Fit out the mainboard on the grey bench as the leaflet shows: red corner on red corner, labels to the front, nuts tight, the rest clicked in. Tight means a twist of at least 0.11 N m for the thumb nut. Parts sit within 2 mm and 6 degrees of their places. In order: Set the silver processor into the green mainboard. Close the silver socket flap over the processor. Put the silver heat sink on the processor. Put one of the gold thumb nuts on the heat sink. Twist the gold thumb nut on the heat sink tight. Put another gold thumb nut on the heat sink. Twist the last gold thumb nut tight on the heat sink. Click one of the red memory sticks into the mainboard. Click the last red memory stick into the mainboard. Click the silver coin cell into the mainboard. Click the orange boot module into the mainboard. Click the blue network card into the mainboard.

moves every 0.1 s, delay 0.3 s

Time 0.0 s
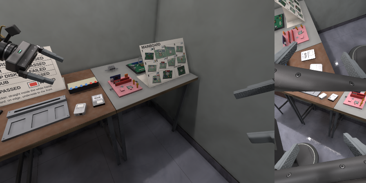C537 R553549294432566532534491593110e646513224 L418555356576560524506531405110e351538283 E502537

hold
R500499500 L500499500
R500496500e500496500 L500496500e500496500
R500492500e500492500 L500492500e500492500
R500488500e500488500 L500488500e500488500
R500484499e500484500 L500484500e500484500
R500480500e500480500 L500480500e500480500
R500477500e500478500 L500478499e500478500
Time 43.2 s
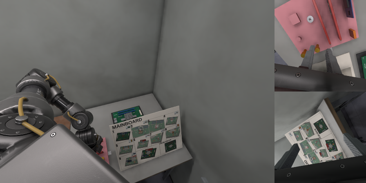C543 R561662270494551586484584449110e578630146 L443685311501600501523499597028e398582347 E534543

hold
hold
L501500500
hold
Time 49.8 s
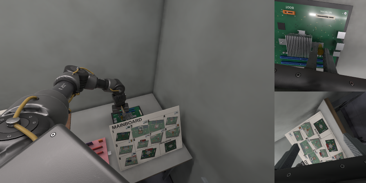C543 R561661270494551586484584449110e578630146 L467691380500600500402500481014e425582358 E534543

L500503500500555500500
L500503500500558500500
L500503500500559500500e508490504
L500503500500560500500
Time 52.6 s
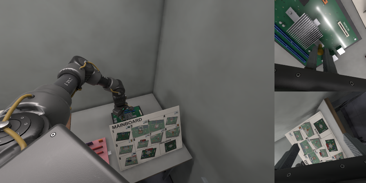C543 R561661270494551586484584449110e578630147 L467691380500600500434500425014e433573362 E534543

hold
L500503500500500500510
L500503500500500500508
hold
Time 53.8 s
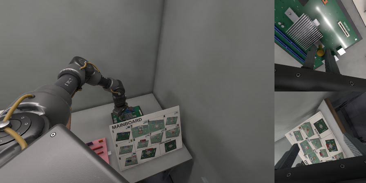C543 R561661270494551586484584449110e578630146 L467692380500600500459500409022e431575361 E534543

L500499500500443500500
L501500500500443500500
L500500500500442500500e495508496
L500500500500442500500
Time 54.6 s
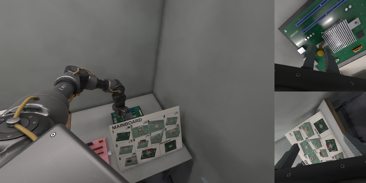C543 R561662270494551586484584449110e578630146 L467692380500600500595500469022e425584357 E534543

L500500500500443500500e497507497
L500499500500443500500
L500499500500443500500
L500500500500443500500
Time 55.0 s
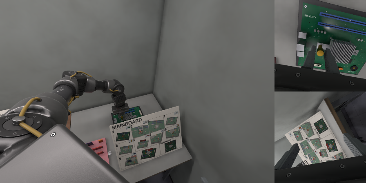C543 R561662270494551586484584449110e578630146 L467692380500600500587500549022e423587355 E534543

L500500499499443500500
L501500499499443500500
L500500500500443500500
L500500500500442500500e499507497
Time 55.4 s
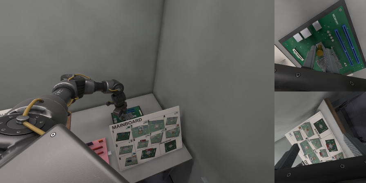C543 R561662270494551586484584449110e578630146 L467691380500600500522500598022e422591353 E534543

L500500500500442500500
L501499500500442500500
L500500499499443500500
L500500500499444500500
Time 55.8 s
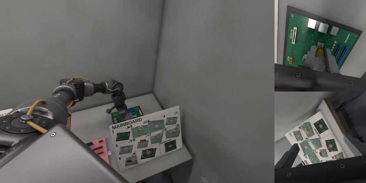C543 R561662270494551586484584449110e578630146 L467691380500600500442500582022e421594351 E534543

L500500500500451500500
L500500500500460500478
L500500500500478500500
L500500500500492500500
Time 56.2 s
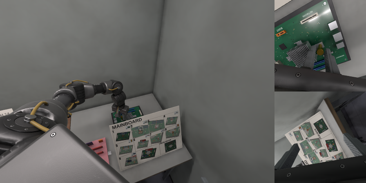C543 R561661270494551586484584449110e578630146 L467691380500600500401500516022e421598349 E534543

hold
L500500500500503500500
L500501500500516500500
L500502500500531500500
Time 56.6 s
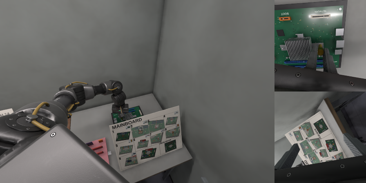C543 R561662270494551586484584449110e578630146 L467691380500600500400500496014e421599348 E534543

L500502500500545500500e501491505
L500502500500554500500
L500502500500559500500
L500502500500560500500
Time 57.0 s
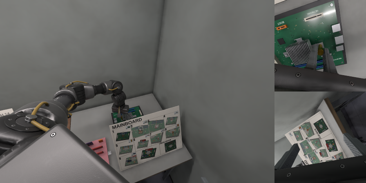C543 R561662270494551586484584449110e578630147 L467691380500600500406500535014e421597350 E534543

L500502500500560500500
L500502500500559500500
L500502500500559500500e502489505
L500502500500560500500
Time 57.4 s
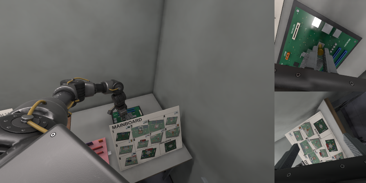C543 R561662270494551586484584449110e578630146 L467691380500600500465500594014e422594352 E534543

L500502500500560500500
L500502501500559500500
L500502501500558499500
L500502501500560499500
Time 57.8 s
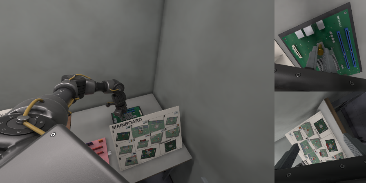C543 R561662270494551586484584449110e578630146 L467691380500600500549501587014e423590354 E534543

L500502501501560500500e504489505
L500502501501559500500
L500502501500559500500
L500502501500559500500
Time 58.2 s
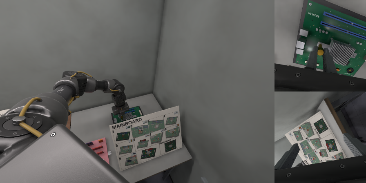C543 R561662270494551586484584449110e578630147 L467691380500600500598500520014e424586356 E534543

L500502501500559500500
L500502501500560500500
L500502501500559500500e508489505
L500502501500559500500
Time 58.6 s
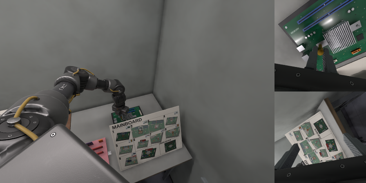C543 R561662270494551586484584449110e578630147 L467692380500600500579500439014e426582358 E534543

L500502501500559500500
L500502501500559500500
L500502500500560499500
L500502500500558499500
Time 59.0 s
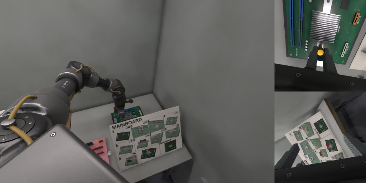C543 R561662270494551586484584449110e578630147 L467692380500600500506500400014e429578360 E534543

L500502500500551500500
L500502500500541500500e512492504
L500502500500523500500
hold
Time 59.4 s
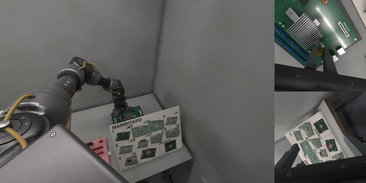C543 R561662270494551586484584449110e578630146 L467692380500600500431500428014e432574361 E534543

hold
L500502500500500500500
hold
hold
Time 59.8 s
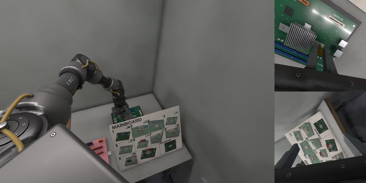C543 R561662270494551586484584449110e578630146 L467691380500600500417500444014e434572362 E534543

L500502500500499500510
L500502500500499500508
hold
hold
L501500500500497500500
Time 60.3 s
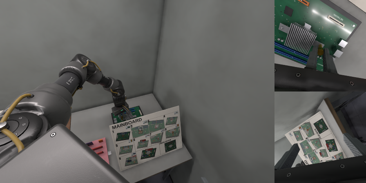C543 R561662270494551586484584449110e578630146 L467692380500600500417500444021e434572362 E534543

L501500500500485500500
L500500500500469500500
L499500500500454500500
L499500500500446500500
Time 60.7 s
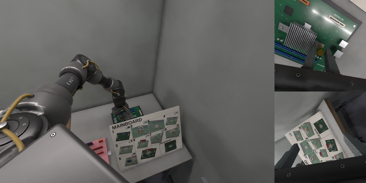C543 R561662270494551586484584449110e578630146 L467692380500600499419500441022e434573362 E534543

L500499500500443500500
L500499500500441500500
L500500500500441501500
L501500499500441500500
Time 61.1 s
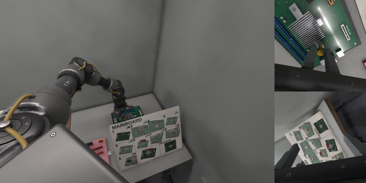C543 R561662270494551586484584449110e578630146 L467692380500600500475500403022e430577360 E534543

L501500500500441500500
L500500500500441500500
L500500500500442500500e496507497
L500500499500442500500
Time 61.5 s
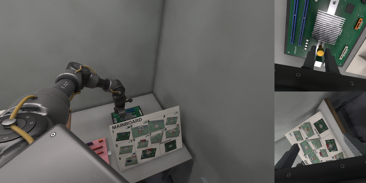C543 R561662270494551586484584449110e578630146 L467692380500600500557500418022e426581358 E534543

L500500500500441500500
L500500500500440500500
L500499500500441500500
L500499500499441500500
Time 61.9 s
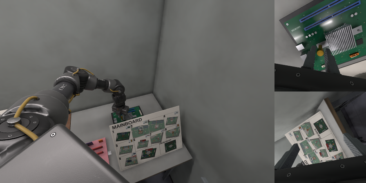C543 R561662270494551586484584449110e578630146 L467692380500600500599500488022e425585356 E534543

L500500500500441500500
L500500500500442500500
L500500499500441500500e498507496
L500500500500440500500
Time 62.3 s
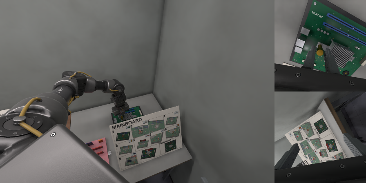C543 R561662270494551586484584449110e578630146 L467691380500600500573500568022e423589354 E534543

L500500500500441500500
L500500499499441500500
L500500500499442500500
L501500500500442500500
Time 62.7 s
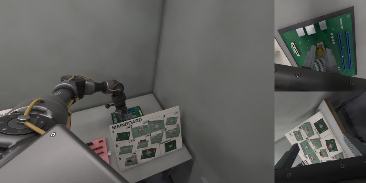C543 R561662270494551586484584449110e578630146 L467692380500600500496500600022e422593352 E534543

L500500500500441500500e498507496
L500499500500442500500
L500499500500449500500
L500500499500460500478
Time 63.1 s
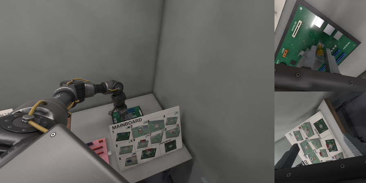C543 R561662270494551586484584449110e578630146 L467692380500600500422500563022e421597350 E534543

L500500500500476500500
hold
hold
L500500500500503500500
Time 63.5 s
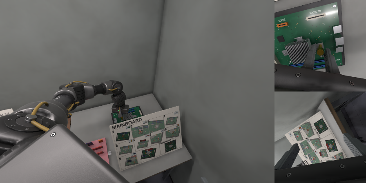C543 R561662270494551586484584449110e578630146 L467691380500600500400500501022e421599349 E534543

L500501500500516500500
L500503500500531500500
L500503500500546500500
L500503500500555500500
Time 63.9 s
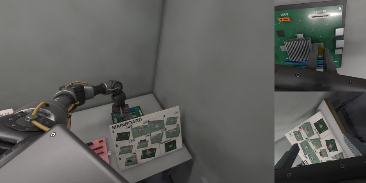C543 R561662270494551586484584449110e578630146 L467691380500600500400500501014e421599349 E534543

L500503500500559500500e501490506
L500503500500560500500
L500503500500559500500
L500503500500560500500
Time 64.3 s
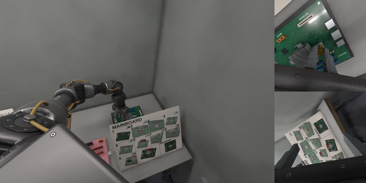C543 R561662270494551586484584449110e578630147 L467691380500600500423500564014e421596351 E534543

L500503500500560500500
L500503500500560500500
L500503500500560500500e503489505
L500503501500560500500
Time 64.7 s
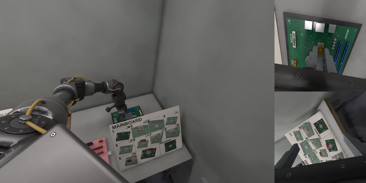C543 R561662270494551586484584449110e578630147 L467691380500600500498500600014e422592353 E534543

L500503501500560500500
L500503501500560499500
L500503501500560499500
L500503501500560500500
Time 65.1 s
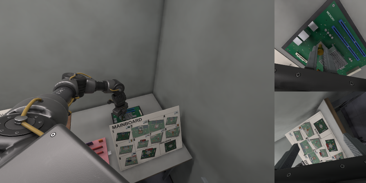C543 R561662270494551586484584449110e578630147 L467691380500600500574501567014e424588356 E534543

L500503501501559500500e506489505
L500503501501559500500
L500503501500560500500
L500503501500560500500
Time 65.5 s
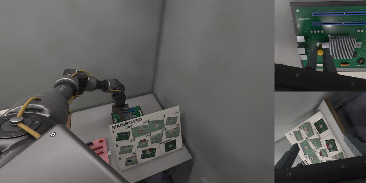C543 R561662270494551586484584449110e578630147 L467691380500600499599500487014e426584358 E534543

L500503501500559500500
L500503501500560500500
L500503500500560500500
L500503500500560500500
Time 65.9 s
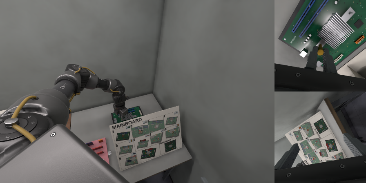C543 R561662270494551586484584449110e578630147 L467692380500600500555500416014e428580359 E534543

L500503500500560500500
L500503500500559500500
L500503500500551500500
L500503500500541500500
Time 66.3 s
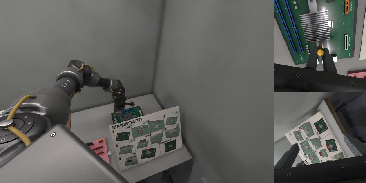C543 R561662270494551586484584449110e578630146 L467692380500600500472500404014e431576361 E534543

L500503500500524500500
L500503500500509500500
hold
hold
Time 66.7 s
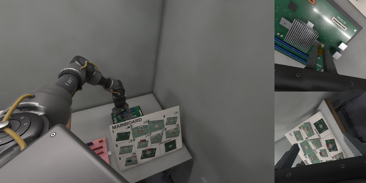C543 R561662270494551586484584449110e578630146 L467692380500600500419500442014e433573362 E534543

L500503500500500500510
L500503500500500500508
hold
hold
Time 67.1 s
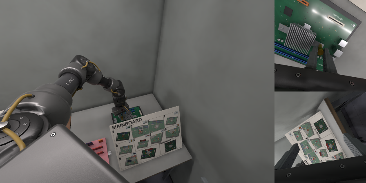C543 R561662270494551586484584449110e578630146 L467692380500600500416500445014e434573362 E534543

L500499500500497500500
L500499500500484500500
L500500500500469500500
L500500500500455500500
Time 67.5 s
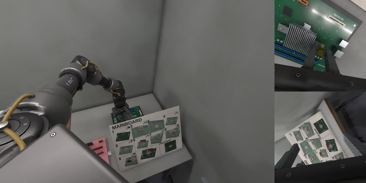C543 R561662270494551586484584449110e578630146 L467692380500600500417500445022e434573361 E534543

L500500500500446500500
L500500500500441500500
L499500500500440500500
L500500500500440500500
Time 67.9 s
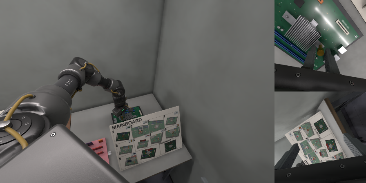C543 R561662270494551586484584449110e578630146 L467692380500600500453500412022e431577360 E534543

L501500500500441500500
L500500500500441500500
L500500500500441500500
L500500499500441500500
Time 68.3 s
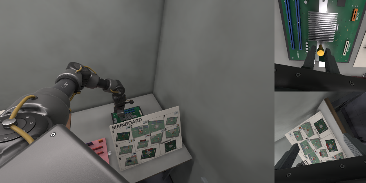C543 R561662270494551586484584449110e578630146 L467692380500600500537500407022e427581358 E534543

L500499499500441500500
L500499500500441500500
L500500501500440500500
L500500500500440500500
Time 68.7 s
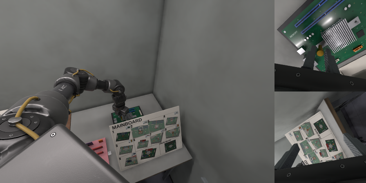C543 R561662270494551586484584449110e578630146 L467692380500600500594500467022e424586356 E534543

L500500500500441500500e498507497
L500500500499441500500
L500499500499441500500
L500500499500441500500
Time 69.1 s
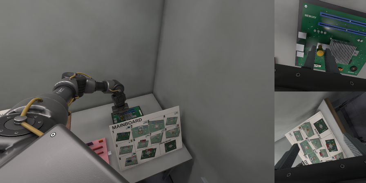C543 R561662270494551586484584449110e578630146 L467692380500600500586500551022e422590354 E534543

L500500500500440500500
L500500500500441500500
L500500500499441500500
L501500499499441500500e500507497
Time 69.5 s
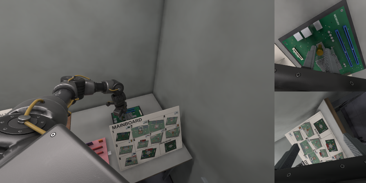C543 R561662270494551586484584449110e578630146 L467692380500600500517500599022e421593352 E534543

L501500499500441500500
L500500500500441501500
L500499500500442500500
L500499500500449500500
